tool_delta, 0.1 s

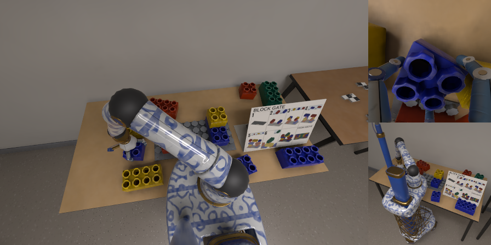R -296 809 285, 0 100 0, 2 0 100, 115, tips 0 -61 147, 59 34 147, -58 34 147. Base. Head -8 60. Camera 859, 0 87 50, 100 0 0

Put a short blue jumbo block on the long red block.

R500500500500500500480t500513500i480489501m520488501
